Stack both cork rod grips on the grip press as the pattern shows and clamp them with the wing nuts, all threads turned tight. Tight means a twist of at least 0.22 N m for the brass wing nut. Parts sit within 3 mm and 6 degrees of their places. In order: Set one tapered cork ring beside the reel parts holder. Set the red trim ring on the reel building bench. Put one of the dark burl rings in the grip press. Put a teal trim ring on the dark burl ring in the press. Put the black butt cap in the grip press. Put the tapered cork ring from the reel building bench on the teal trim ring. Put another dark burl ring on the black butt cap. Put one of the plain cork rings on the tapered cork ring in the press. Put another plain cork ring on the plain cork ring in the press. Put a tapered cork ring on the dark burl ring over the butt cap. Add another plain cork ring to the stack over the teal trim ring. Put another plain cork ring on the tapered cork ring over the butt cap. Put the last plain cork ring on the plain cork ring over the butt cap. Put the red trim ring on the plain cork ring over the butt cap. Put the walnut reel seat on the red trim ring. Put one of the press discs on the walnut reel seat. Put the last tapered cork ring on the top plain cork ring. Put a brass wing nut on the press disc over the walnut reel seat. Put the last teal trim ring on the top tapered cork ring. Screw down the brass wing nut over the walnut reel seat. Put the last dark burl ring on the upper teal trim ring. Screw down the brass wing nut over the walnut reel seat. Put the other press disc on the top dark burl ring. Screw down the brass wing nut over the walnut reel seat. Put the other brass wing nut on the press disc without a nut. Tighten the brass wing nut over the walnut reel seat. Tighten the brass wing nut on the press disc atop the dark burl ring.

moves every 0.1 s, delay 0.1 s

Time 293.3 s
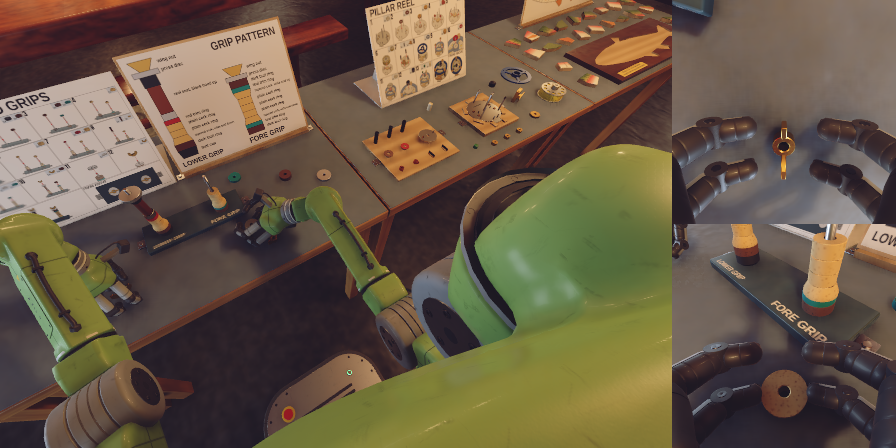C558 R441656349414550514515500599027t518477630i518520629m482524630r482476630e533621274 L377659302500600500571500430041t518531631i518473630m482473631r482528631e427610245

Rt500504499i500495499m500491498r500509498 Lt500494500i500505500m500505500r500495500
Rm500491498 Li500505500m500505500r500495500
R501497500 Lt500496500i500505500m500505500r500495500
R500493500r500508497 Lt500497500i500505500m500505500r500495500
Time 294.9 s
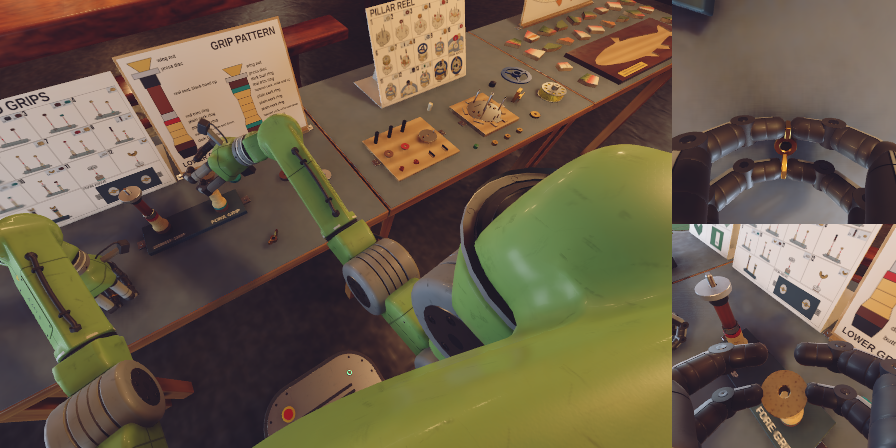C558 R421618361414550513515500599017t518482628i518515627m482523630r482476630e520607292 L377659302500600500571500430001t518511631i518494631m482491631r482509631e427610245

R494501503 L501484502500495500500t500496497i500507495m500509495r500491495
L503476505500491500500t500495497i500508495m500510495r500490495
L505466511501484500500r500491496
R502500500 L506459516500478500500
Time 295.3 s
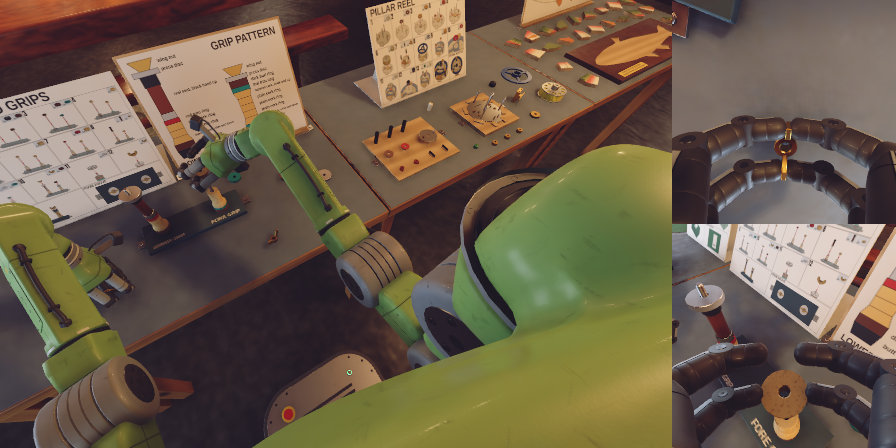C558 R418618362414550513515500599017t518482628i518515627m482523630r482476630e517606294 L378652304500600500578500437000t518510630i518494630m482493630r482508630e427607246

L507455521500471500500r500491495
L508454524500465500500
L510455527500462500500
L510455528500460500500
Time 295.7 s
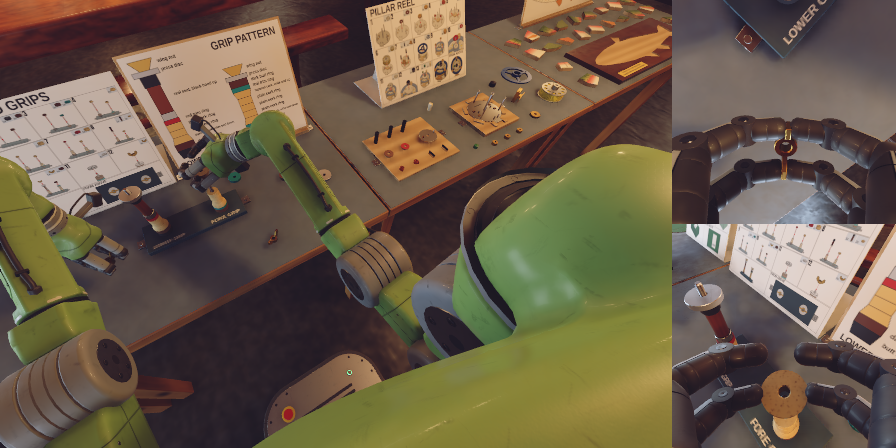C558 R418618363414550514516500599017t518482628i518515627m482523630r482476630e517606294 L381632314500600500598500482000t518510630i518494630m482493631r482508631e425588254

L511457531501460500500
Re499507501 L511459533501460500500e494477529
L512463535501463500500e493486533
Re499505502 L513468538501467500500e495483534
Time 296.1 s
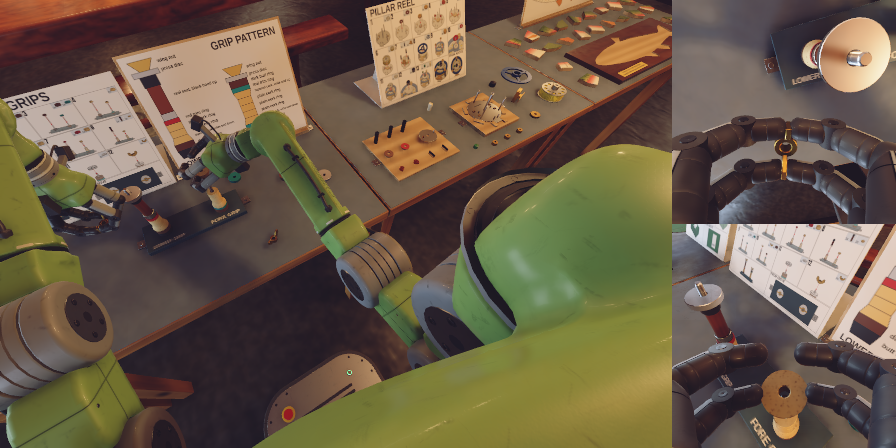C558 R418618363414550514516500599017t518482628i518515627m482523630r482476630e517607294 L385618326500600500595500530000t518510630i518494630m482493631r482508631e424577261

L513478536501475500500e498482530
L511489531501483500500e499488526
L508497522501489501500
L506502513501494501500
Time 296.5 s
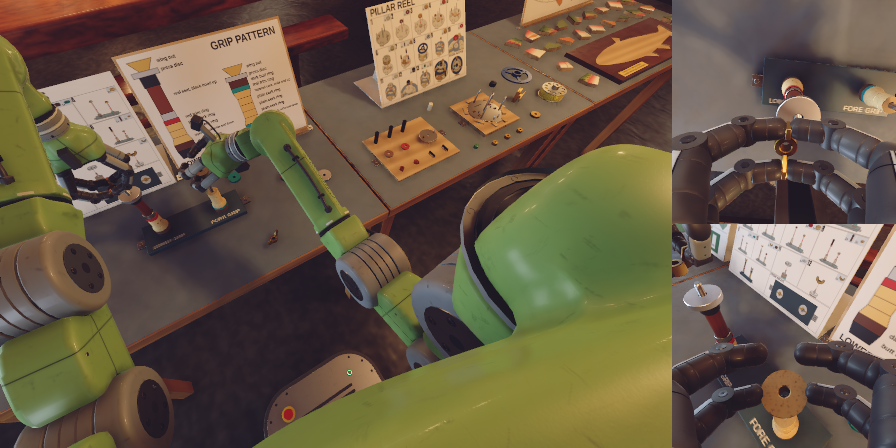C558 R418618362414550514516500599017t518482628i518515627m482523630r482476630e517608294 L389610340500600499581500559000t518510630i518494630m482493631r482508631e423570273

L503504505501497500500
hold
hold
hold
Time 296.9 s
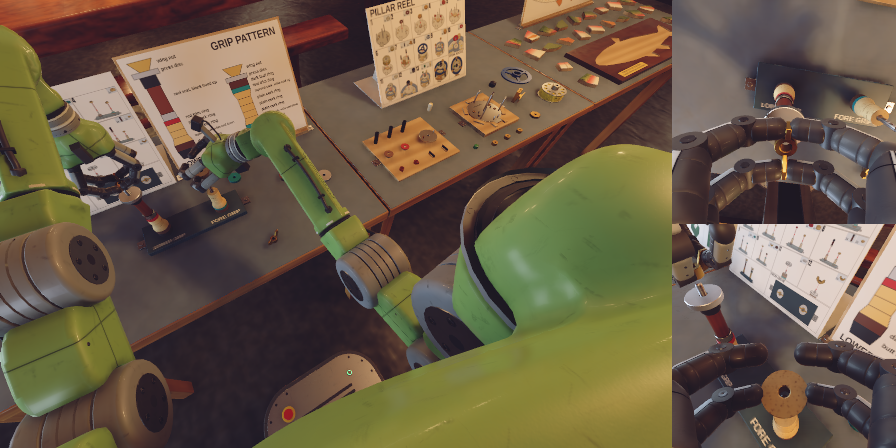C558 R418619363414550514515500599017t518482628i518515627m482523630r482476630e517608294 L390611343500600500578500562000t518510630i518494630m482493631r482508631e423570276

hold
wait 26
R500501499 L500501498
R499502499 L500503498
R500504498 L500504498
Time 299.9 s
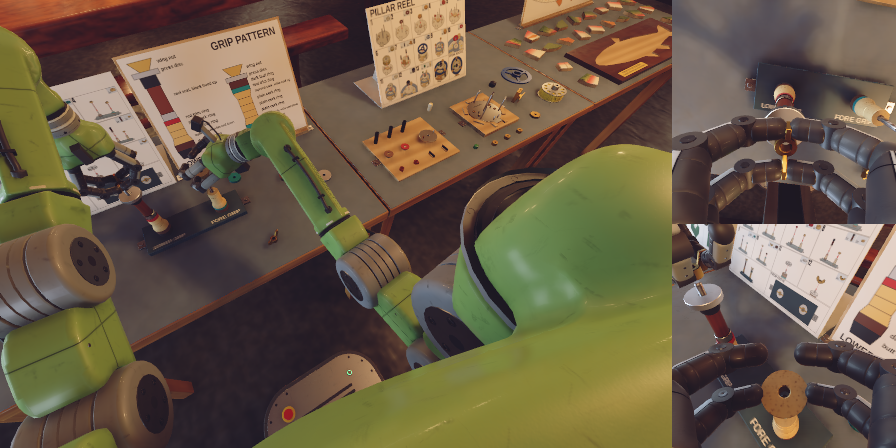C558 R418619363414550514515500599017t518482628i518515627m482523630r482476630e517608294 L390612342500600500578500562000t518510630i518494630m482493631r482508631e423571276

R500504499 L501504498
R501505499 L501505498
R501505499 L501505499
R501508499 L501505499
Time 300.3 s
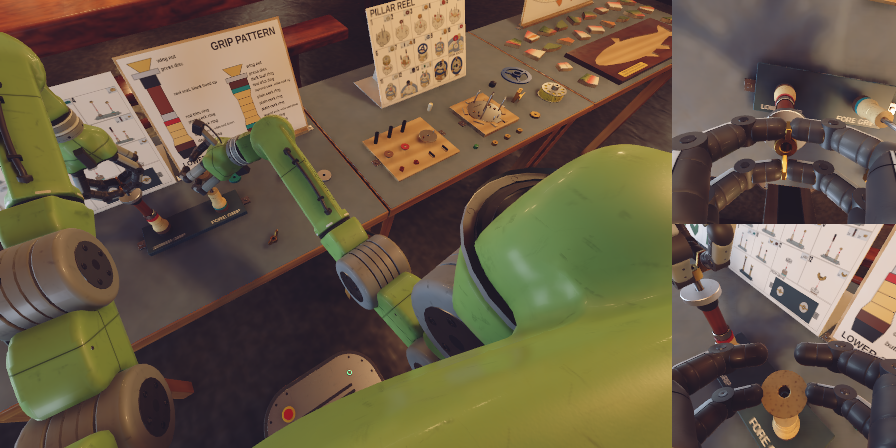C558 R418621362414550513515500599017t518482628i518515627m482523630r482476630e517608294 L390614342500600500578500562000t518510630i518494630m482493631r482508631e423572275

R500512499 L501505499
R500521499 L501505499
R501528499 L502504499500501500500
R501525499 L502503499500508500500
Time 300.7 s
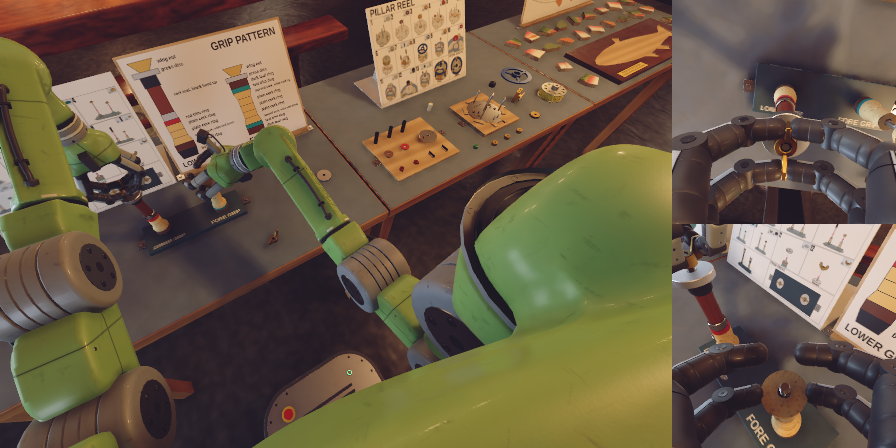C558 R418628363414550513515500599017t518482628i518515627m482523630r482476630e517611294 L390616343500600500578500562000t518510630i518494630m482493630r482508630e423574276

R500517499 L502503500500518500500
R500508499e499502500 L502503499500534500500e499512504
L502503499499548500500
L502503499499556500500
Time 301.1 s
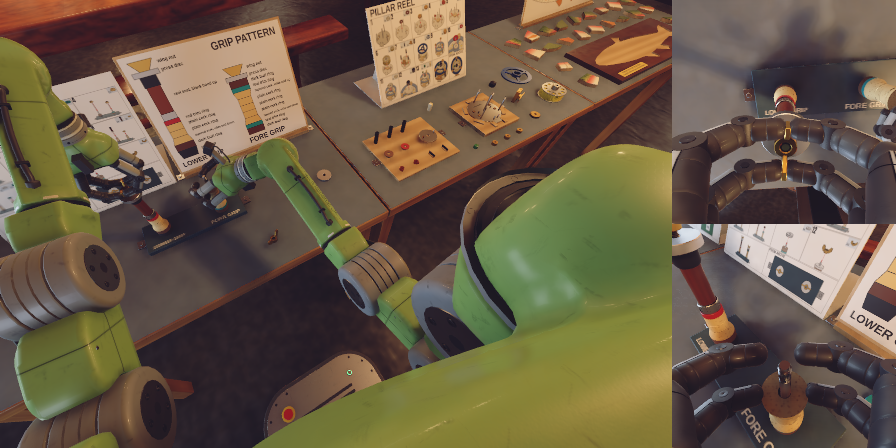C558 R418634363414550513515500599017t518482628i518515627m482523630r482477630e518613293 L390615343500600500594500533000t518510630i518494630m482493630r482508630e423575276

L502503499500558500500e500504501
Re499502501 L502503499500558500500e500500499
L502503498500558500500
L502503498500558500500e500504501
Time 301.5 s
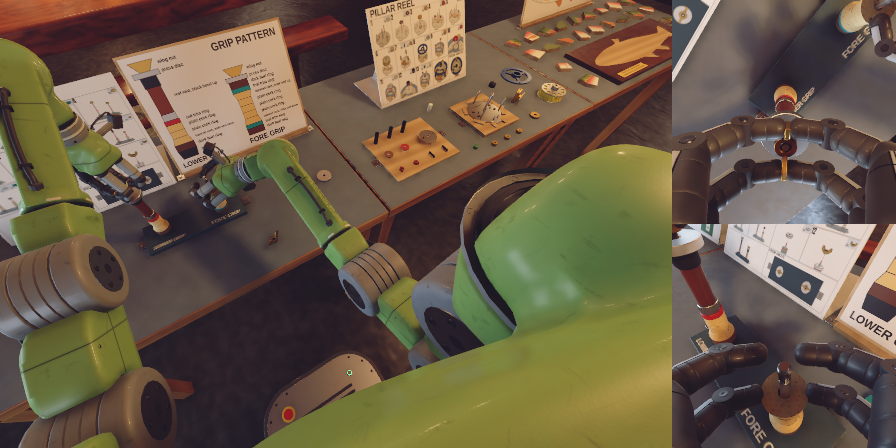C558 R418634362414550514515500599017t518482628i518515627m482523630r482477630e518613293 L390616343500600500589500455000t518510630i518494630m482493630r482508630e423577277

L502503498499559500500m500508496
Re499500501 L502502498499559500500i500509495e500501501
L502502498499558500500i500508495
Re499501502 L501502498500558500500e500501500
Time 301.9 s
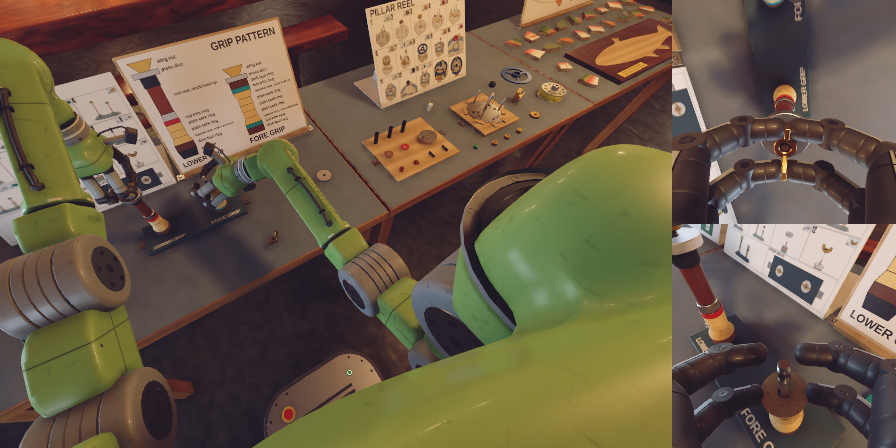C558 R418634362414550513515500599017t518482628i518515627m482523630r482477630e518614292 L390616343500600500528500404000t518510630i518494630m482493630r482508630e423578277

L501502498500558500500
Re499501502 L501502498499559500500e499501501
L501502498499559500500e499500501
Re499501501 L501502498499558500500e500499500
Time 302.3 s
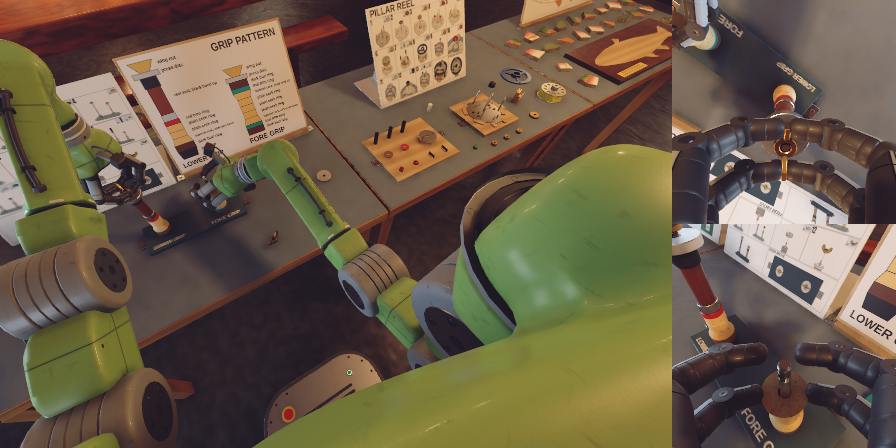C558 R418635362414550514515500599017t518482628i518515627m482523630r482477630e518614293 L390616343499600500450500414000t518510630i518494630m482493630r482508630e423579277

L500502498499558500500
L500502498499558500500
L500502498499558500500
L500502498499558500500
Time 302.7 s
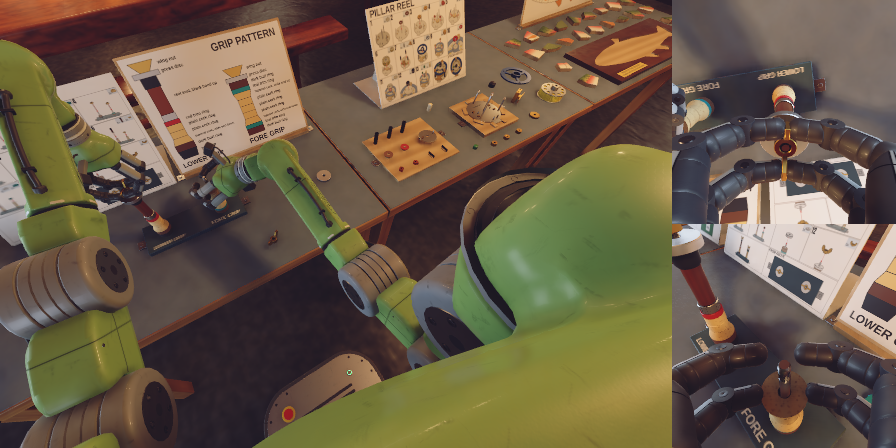C558 R418635362414550514515500599017t518482628i518515627m482523630r482477630e517615293 L390616343500600500403500477000t518510630i518494630m482493630r482508630e423579277

L500502499499559500500
L500502499499558500500
L500502499500554500500
L500502499500536500500
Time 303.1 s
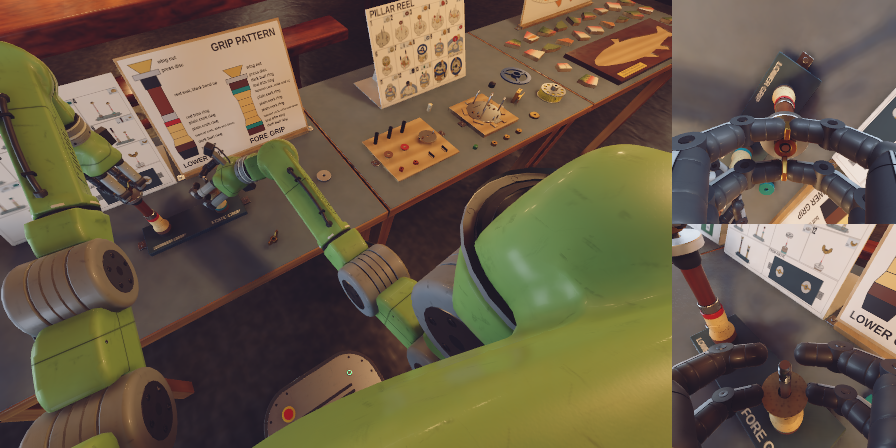C558 R418635363414550514515500599017t518482628i518515627m482523630r482477630e517615293 L390616343500600500416499554000t518510630i518494630m482493630r482508630e422582278

hold
L500502499499503500500
hold
hold
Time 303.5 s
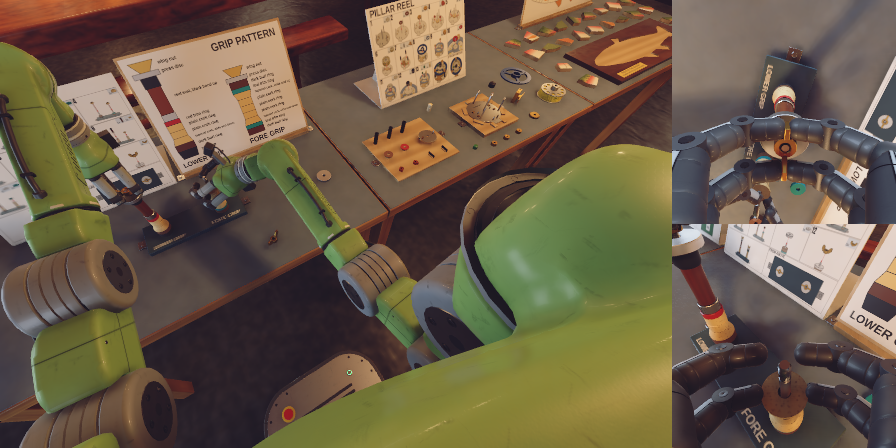C558 R418635363414550514515500599017t518482628i518515627m482523630r482477630e517615293 L390616343500600500430500571000t518510630i518494630m482493630r482508630e422583278

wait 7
R500501500 L500500500t500498499i500507496m500506497r500493497
Rt500496502i500504502m500496499r500504499 L500498500t500499500i500503499m500502499r500497499
R501500500t500490504i500512505m500504502r500496502 L500497499t500501500i500499500m500499500r500501500
R502498499t500486504i500518505m500510502r500490503e500501501 L501495499t500501500e501491500
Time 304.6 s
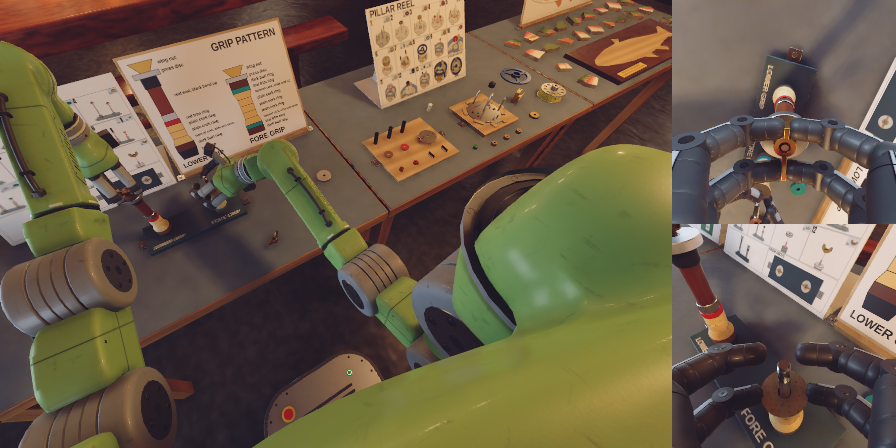C558 R418635363414550513515500599021t518480629i518517628m482524631r482476630e518615293 L390616343500600500430500571001t518510630i518493630m482492630r482508630e422582278

R507497498500498500500t500488503i500515504m500511502r500489503e500502501 L501488499t500502500i500498500m500499500r500502500e501484500
R512495498500494500500r500492502 L501481499500496500500i500499499m500499499
R517495501500488500500m500504501r500497501 L501485499500477500500i500499499r500502500
R519496505500483500500 L501494499500456500500i500497500m500498500
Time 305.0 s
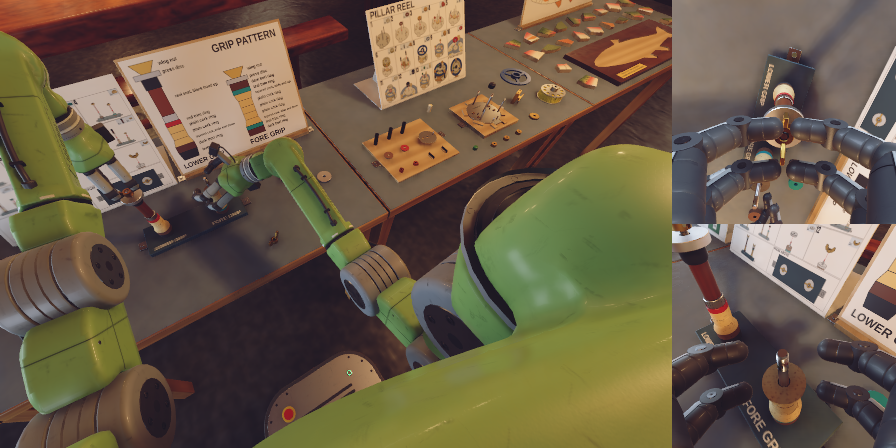C558 R421635362414550509510500599050t518466633i518533633m482534633r482466633e519616293 L390612343500600500427500568004t518512630i518491630m482491630r482510630e423577277

R517498514500479500500i500501500 L501499499500444500500
R512500523500476500500m500499500 L500500499500441500500r500501500e500492498
R505503532500479500500 L500500499501441500500m500499500
R499506538500488500500 L500500499500441500500
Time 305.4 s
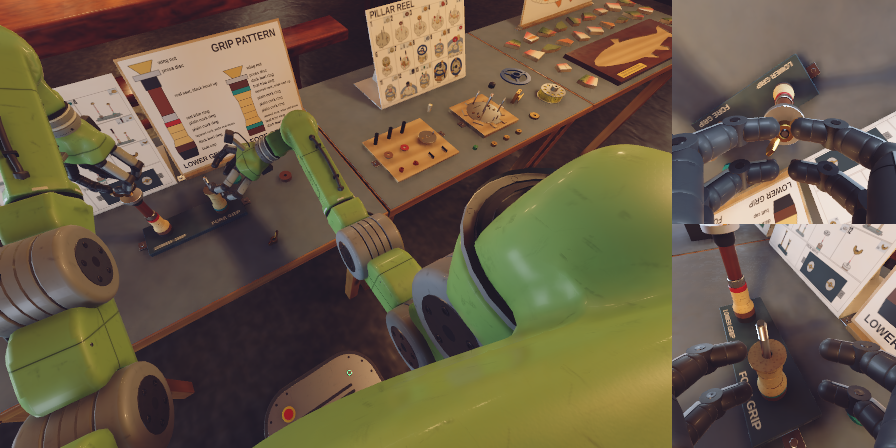C558 R427634368415549483480500598052t518466633i518534633m482534633r482466634e516610307 L390611343500600500400500497007t518512630i518489630m482489630r482511631e423571276

R494508537500506500500e490482529 L501498499500441500500m500499500e499502503
R492510532501522499500e499504497 L501498498500441500500
R492512524501532499500e501512488 L501499497501441500500e498507503
R493511518501535500500e504524466 L501497497501441500500e499502502
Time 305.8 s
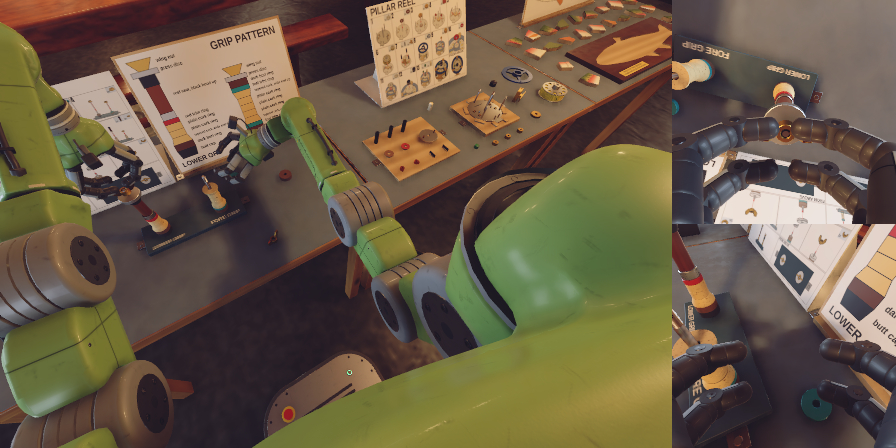C558 R424638383414550492492501600052t518466633i518534633m482534633r482466634e513603318 L390610342500600500436499423008t518512630i518489630m482488630r482512631e424570275

R495513514501536500500e503526464 L500500497501441500500e498503503
R495516512501536500500e501523465 L500501499500440500500e498500503
R496514511501535500500e498513469 L500499500500441500500e498500503
R497517508501535500500e498509481 L501500499501441500500e499502502
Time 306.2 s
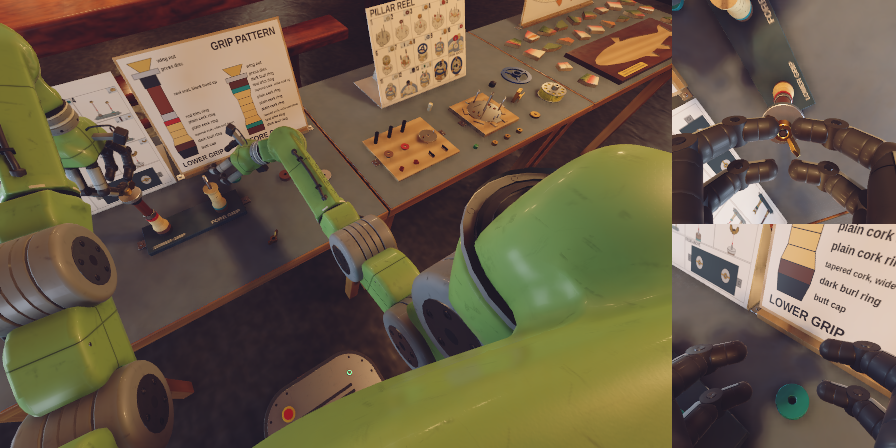C558 R422644391420551533538501592052t518466633i518534633m482534633r482466634e513612306 L390611343500600500514500401008t518512630i518489630m482488630r482512631e423571276

R498515504502530501500e495506485 L501500498501441500500e499503501
R499513501503525501500 L501499498501441500500
R500511499502518501500 L501500499500441500500e499499501
R500507499502512501500e494502495 L501499499501445500500e498503502
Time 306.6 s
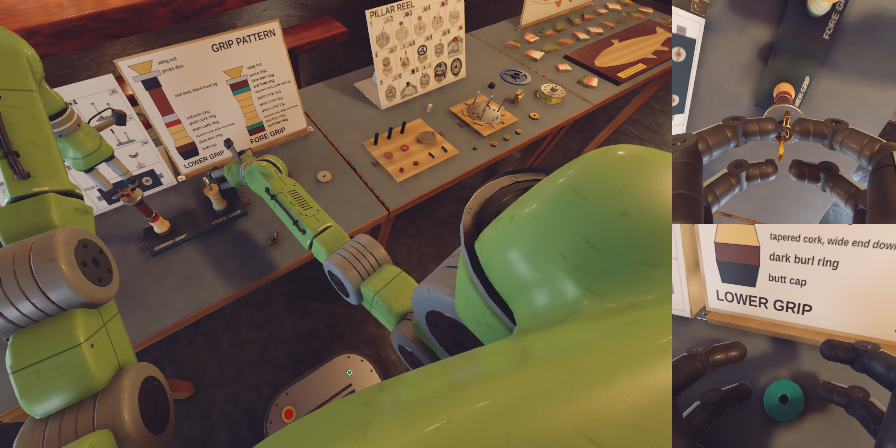C558 R422653394439551560570500571052t518466633i518534633m482534633r482466634e511615298 L390612342500600500583500444008t518512630i518489630m482488630r482512631e423572276

R500503500 L501499499501464500500
L500498499500485500500
R501499498500501500500
L501499499
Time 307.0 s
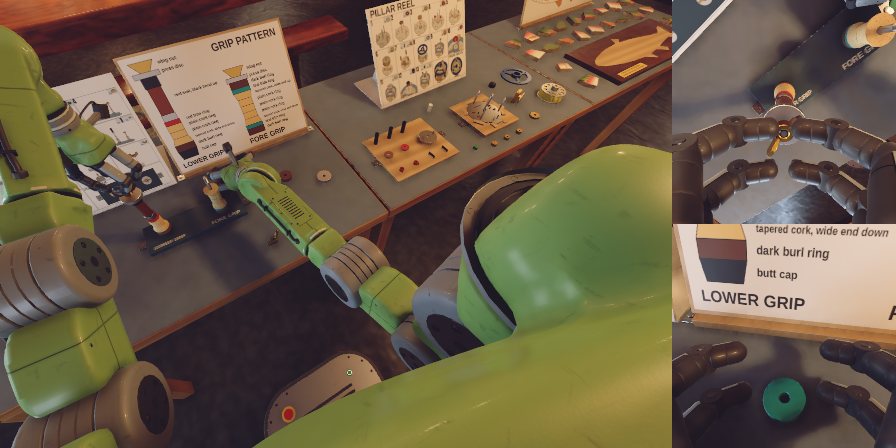C558 R422654394443550565575500566052t518466633i518534633m482534633r482466634e510615296 L390611342500600500599500484008t518512630i518489630m482488630r482512631e423571276

R500498499
hold
hold
R501507499t500506497i500494497m500495497r500505497 L501499499501477500500e500501501
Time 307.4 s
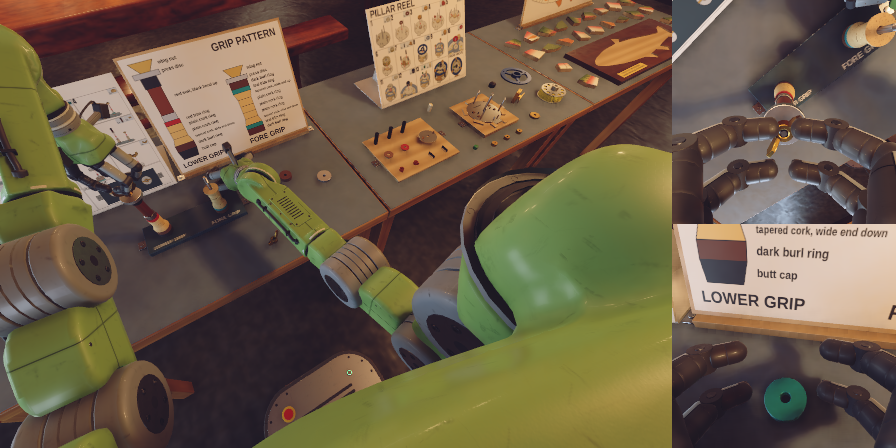C558 R422653394443550565576500565052t518466633i518534633m482534633r482466634e510615296 L390611342500600500599500484008t518512630i518489630m482488630r482512631e423571276

R501514500t500512497i500489497m500489497r500511497e499503502 L501499499501454500500e499502501
R501512500i500489498m500489498r500511498 L501500499500442500500e499499501
R500504500i500490499m500489499r500510499 L500500499500445500500e499498501
Rt500507500i500495500m500495500r500505500 L501510499500464500500
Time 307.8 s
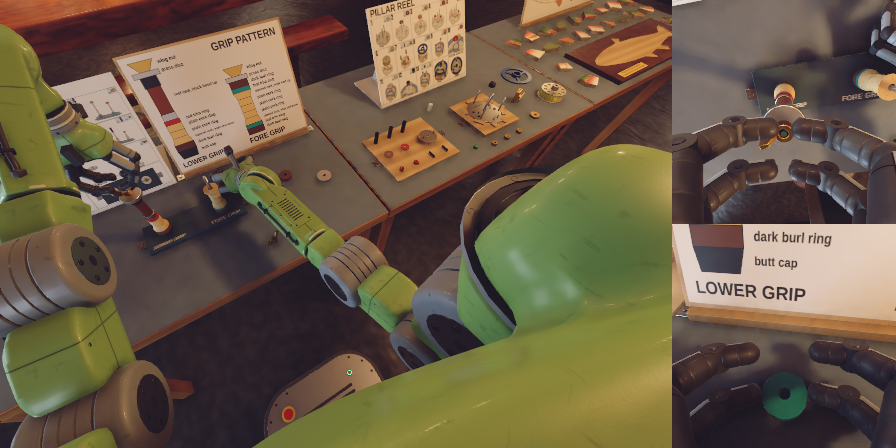C558 R422657395443550566576500565031t518477630i518524631m482525631r482475631e510615297 L390611343500600500590500543008t518512630i518489630m482488630r482512631e423571276

R501503498500500500500t500504501i500495500m500501500r500500499 L501518498500489500500
R501503499t500501500i500496500m500501499r500500499 L501516499500521500500
Rt500501500 L500506499500545500500
Rt500502500 L500500499500557500500
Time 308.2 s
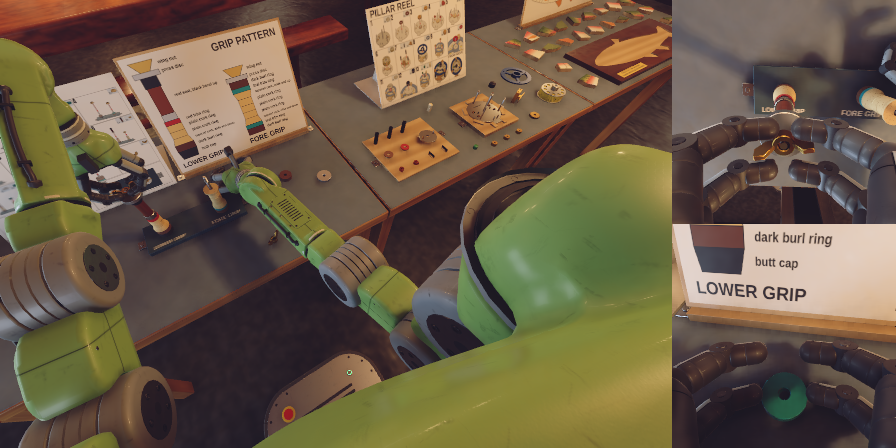C558 R422657395443549566576500566022t518481631i518518631m482525630r482475630e509615297 L390616343500600500590500544008t518512630i518489630m482488630r482512631e423575276

Rt500498500m500499500 L501499499500559500500
Rt500499499i500497499m500496499r500504499 L501499499500559500500e499505503
R502502498t500501498i500494497m500493498r500507498 L501499499500559500500e500500502
R503499497t500504498i500492497m500491497r500509497 L501499499500559500500e500500502
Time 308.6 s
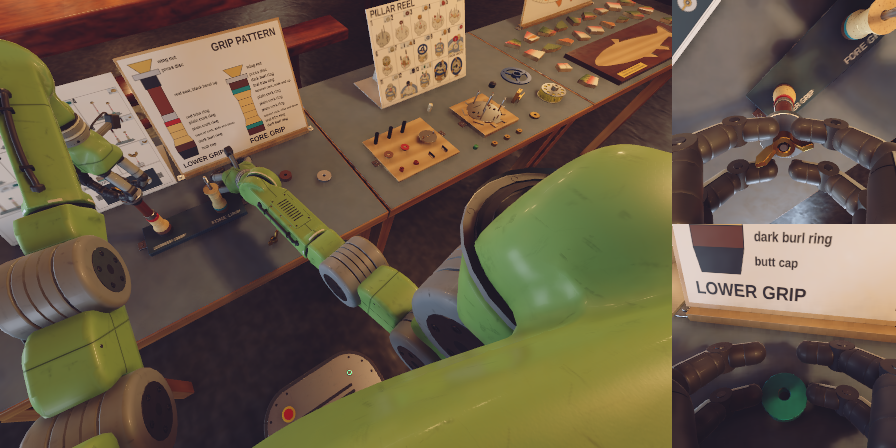C558 R422657395443549566576500565020t518480630i518516630m482524630r482475630e509615297 L390616343500600500593500464007t518512630i518489630m482488630r482512631e423578277

R504495496500499500500i500494497e501501500 L501499499500559500500e500499501
R506487492500497500500t500503499m500491497r500509497e507503495 L501499499500559500500e500500501
R509479488500494500500e511500492 L501499499500560500500
R513472483500490500500i500499500 L501499498500560500500
